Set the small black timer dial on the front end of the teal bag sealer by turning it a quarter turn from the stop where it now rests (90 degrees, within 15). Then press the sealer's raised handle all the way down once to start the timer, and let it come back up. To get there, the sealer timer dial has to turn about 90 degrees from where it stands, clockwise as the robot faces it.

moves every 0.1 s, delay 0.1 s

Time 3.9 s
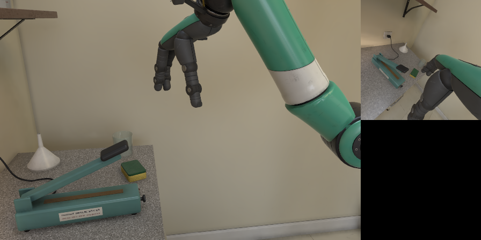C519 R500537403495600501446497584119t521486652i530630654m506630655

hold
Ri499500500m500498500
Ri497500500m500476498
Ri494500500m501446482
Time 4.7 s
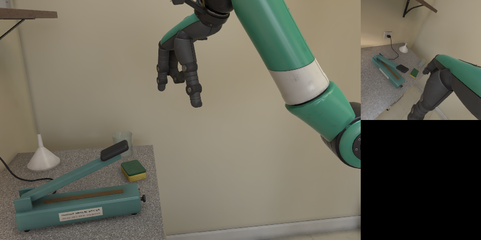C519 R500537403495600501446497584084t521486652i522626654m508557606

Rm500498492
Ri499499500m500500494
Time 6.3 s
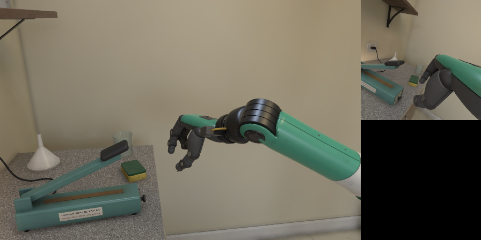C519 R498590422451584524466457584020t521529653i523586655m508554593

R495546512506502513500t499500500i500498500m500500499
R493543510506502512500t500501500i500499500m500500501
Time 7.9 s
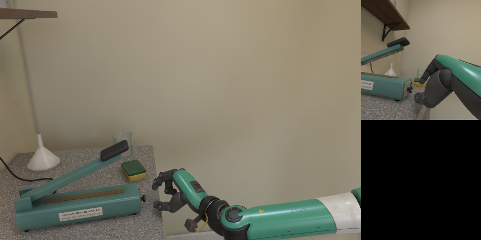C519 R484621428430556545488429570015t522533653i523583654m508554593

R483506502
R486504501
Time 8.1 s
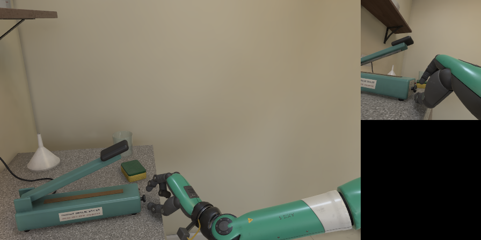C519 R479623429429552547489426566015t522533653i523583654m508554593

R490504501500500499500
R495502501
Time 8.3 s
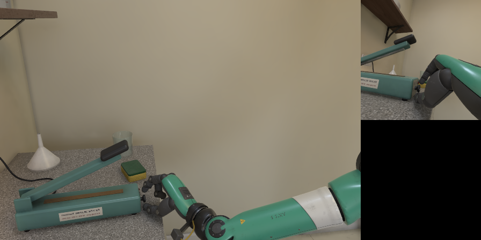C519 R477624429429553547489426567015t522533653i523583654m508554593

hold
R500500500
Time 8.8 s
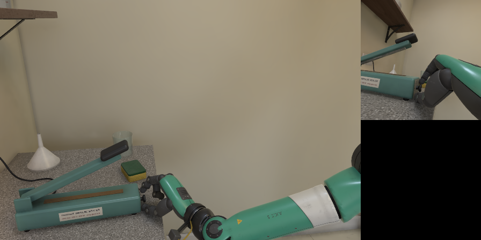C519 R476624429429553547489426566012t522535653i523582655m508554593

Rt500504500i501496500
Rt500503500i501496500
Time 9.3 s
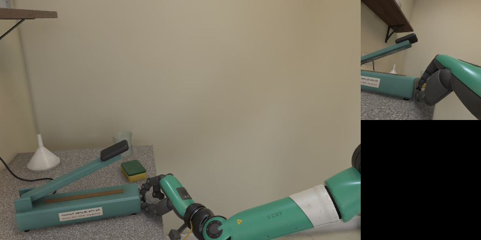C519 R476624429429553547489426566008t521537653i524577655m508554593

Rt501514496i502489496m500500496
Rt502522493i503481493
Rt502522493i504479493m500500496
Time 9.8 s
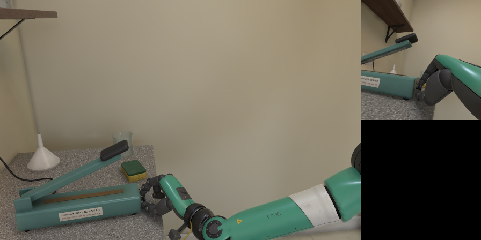C519 R476624429430553547489426567005t522540653i524575654m509555589

Rm500500496
Ri502480492m500500496
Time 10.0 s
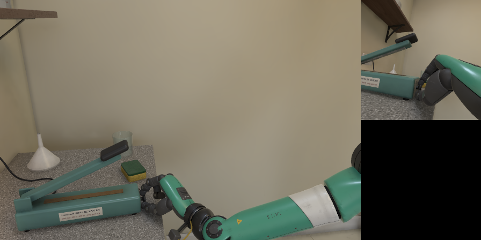C519 R476624429430553547489426567005t522540653i525575654m509555586

hold
Rm500500496
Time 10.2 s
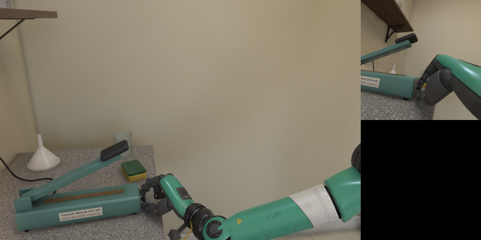C519 R476624429430553547489426567005t522540653i525575654m509555584

R500500500498500500500
R500499501494500499500
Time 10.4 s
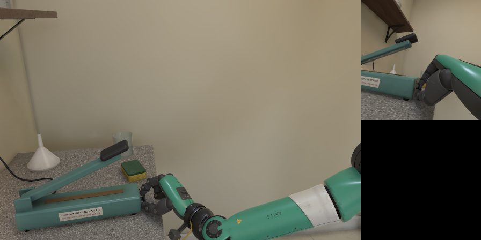C519 R476624429430553547489426567005t521539653i524575654m509555582

R500499502489500497500t503522493m500501498
R500499503485500496500
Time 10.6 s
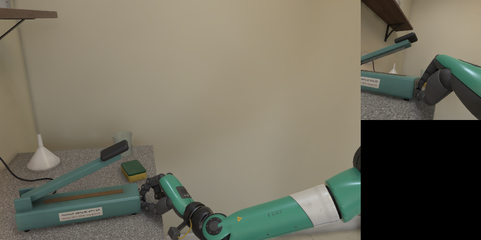C519 R476624429430556545488429570005t521539653i524575654m509555580

R501498503483500496500
R501498502483500496500
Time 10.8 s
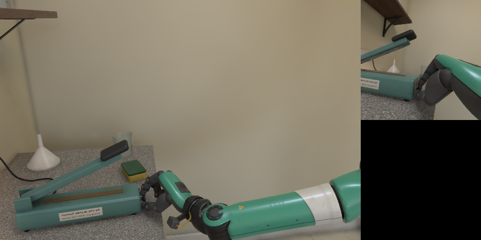C519 R475624430432562538486438577005t520539653i524574654m509556579

R500499502483500496500i503482494
R500499503483500495500
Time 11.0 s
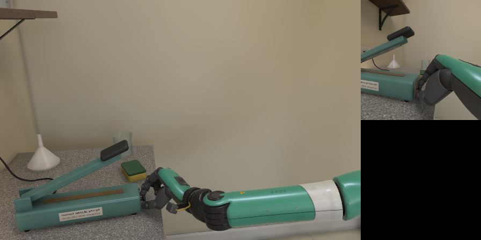C519 R476624430434569529484449585006t520539653i524574654m509556579

R500499503483500495500
R500499503482500496500
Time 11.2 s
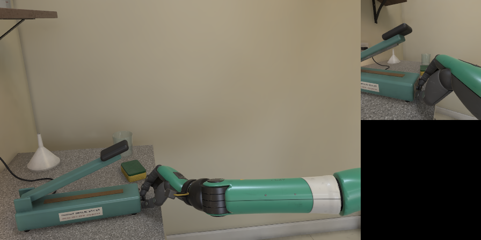C519 R475624430436574520483461591006t520539653i524574654m509556579

R500499503482500496500
R500500503483500495500
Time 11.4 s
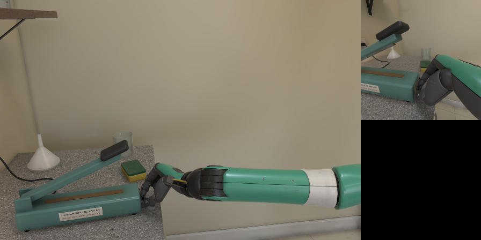C519 R475624430438578509482474595005t520539653i524574654m509556579

R500500503482500495500
R500500503482500495500t505523492
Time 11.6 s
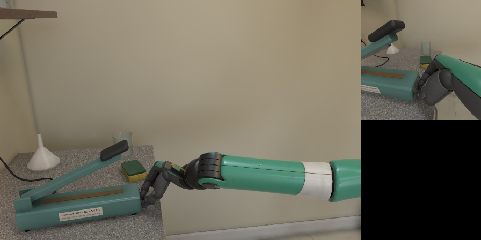C519 R475624430442581496481491598005t520539653i524574654m509556579

R500500503483500495500
R500500503483500496500
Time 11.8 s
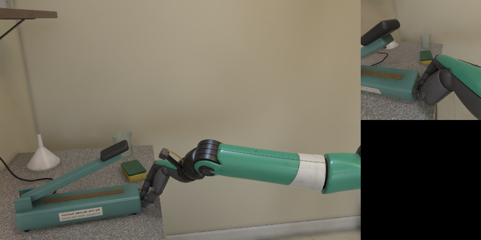C519 R475624430444582488481501598005t520539653i524575654m509556579

R500501504482500496500
R500501503482500495500
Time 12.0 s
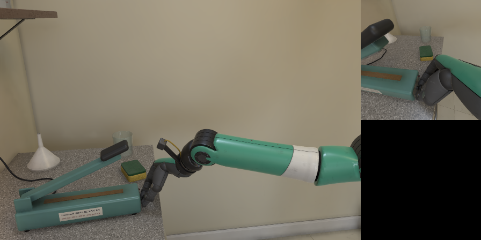C519 R475624430447581474481518596005t521539653i524575654m509556579

R500501503482500495500
R500501503483500495500
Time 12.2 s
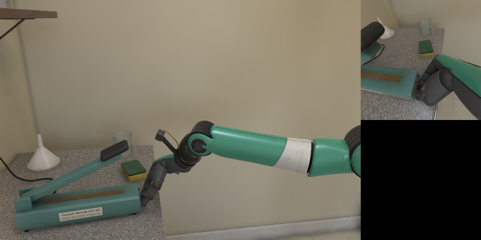C519 R475624430450578463482532593005t521539653i524575654m509556579

R500501503483500495500
R500502503482500495500
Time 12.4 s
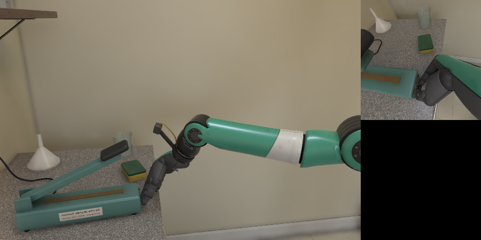C519 R475624430452576456483541589005t521539653i524575654m509556579

R500502503483500496500
R500502503483500496500
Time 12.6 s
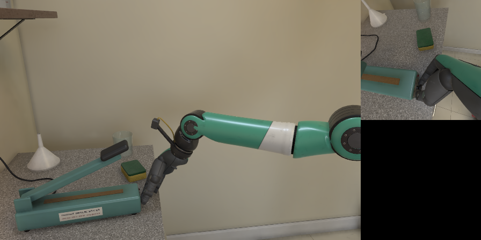C519 R475624431455569443485557581005t521539653i524575654m509556579

R500502503484500495500
R500501502487500496500
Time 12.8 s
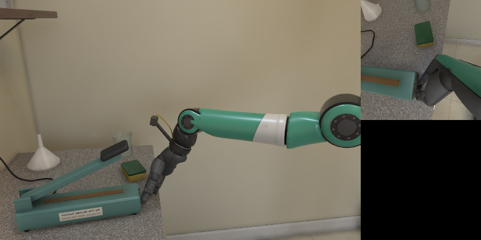C519 R475624431456564437486565575005t521539653i524575654m509556579

R501501502492500498500
R501500501497500499500t506523493
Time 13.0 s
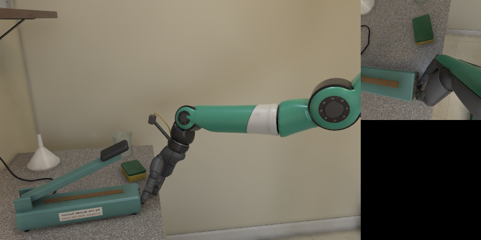C519 R475624431458557429488574567005t521539653i524575654m509556579

hold
R500500501
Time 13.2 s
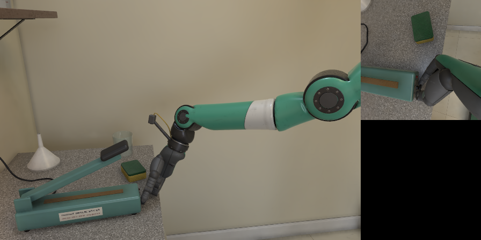C519 R475624431459556428488575565005t521539653i524575654m509556579

hold
hold
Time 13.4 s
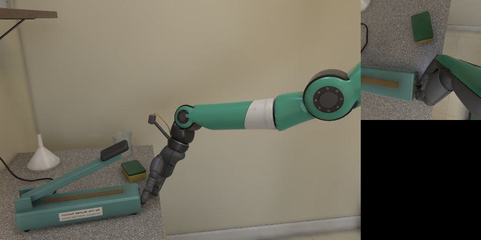C519 R475624431459556428488575565005t521539653i524575654m509556579

Rt502512497i501491497
Rt500501500i500500501
Rt500499500i500501500
Rt501499500i500502500
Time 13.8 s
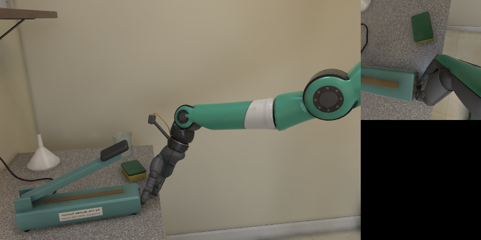C519 R475624431459557429488574566008t521537654i524576655m509556579

Rt501499499i500502499
Rt501498500i500503500
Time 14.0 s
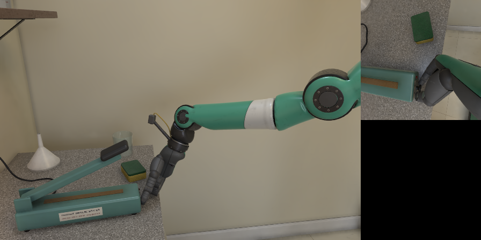C519 R475624431459557429488574566010t521536653i524577654m509556579

Rt500498500
Ri500501500
R503496504i500501500m500499504
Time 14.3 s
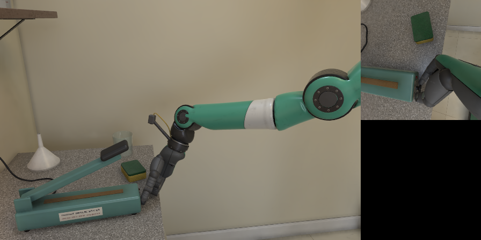C519 R475624431459557429489574566012t521534653i524579654m509556579

R509490510501500500500i499502500m500500507
R512487511505500502500m500500507
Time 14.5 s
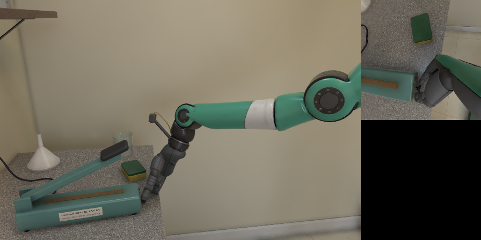C519 R477622433459557429489574566012t521534653i524580654m509555582

R511487505509500505500m500501506
R510487500512500506500i500501501m500501504
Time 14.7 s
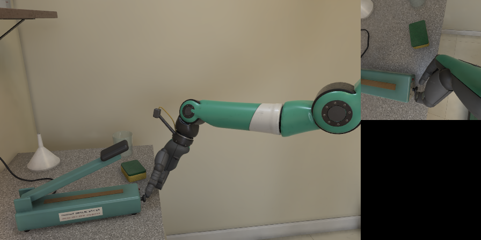C519 R479620435457560432487570570013t521534653i523581654m509555586

R510486497515500507500m500500503
R510486496516500508500m500500503
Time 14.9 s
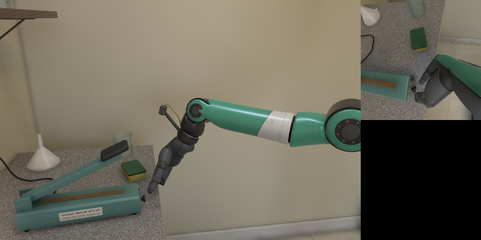C519 R481617435454564439484562577014t521534653i523582655m509556588

R510486496515500508500
R509487496514500508500m500500502
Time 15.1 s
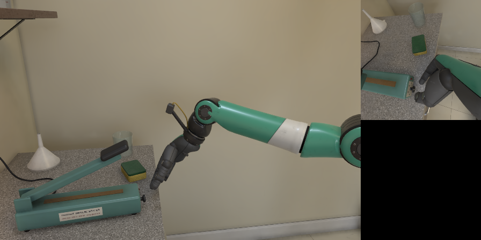C519 R484613435449569449480548585014t521534653i523582655m509556590

R508489496512500507500m500499502
R505492497509500505500
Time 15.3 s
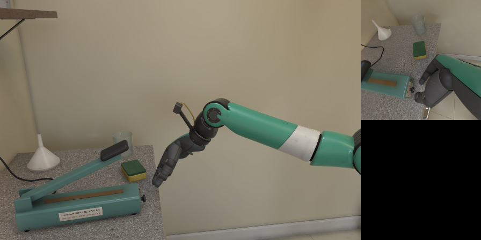C519 R485611435446571455478540589014t521534653i523582655m509555591

hold
Rm500500501
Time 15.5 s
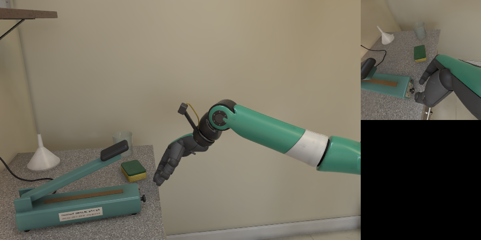C519 R486610434444572459477535591014t521534653i523582655m509555592

hold
hold
R497485499504499500500t500506500i500493500
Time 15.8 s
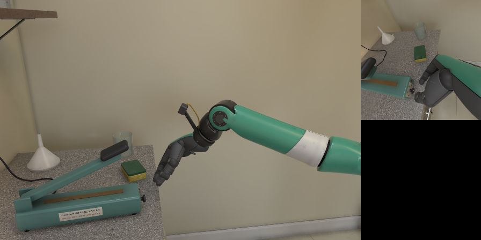C519 R486610434444572459477535591014t521534653i523582655m509555593

R493470498509499500500t500511500
R491460497512500500500t500507500i501493500
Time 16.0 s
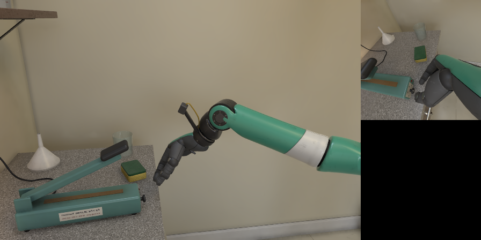C519 R485608434444573460477532592012t521535653i523581655m509555593

R490456497513499500500t500505500i501494500
R490454497513499499500t500502499i501495499
